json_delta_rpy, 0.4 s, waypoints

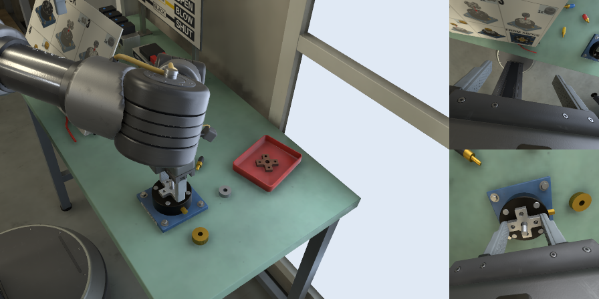R 365 -421 60, 0 0 -100, -4 -100 0, 57. L 315 -33 351, 0 0 -100, 0 -100 0, 110. Camera 53 -922 749, 49 53 -70, 78 -62 7

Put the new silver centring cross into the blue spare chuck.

{"right": {"position": {"x": 0.1, "y": 0.0, "z": 0.3}, "rotation": {"roll": 0.2, "pitch": 0.3, "yaw": 0.0}, "grip": 0.68}, "left": {"position": {"x": -0.5, "y": 0.1, "z": -0.1}}}
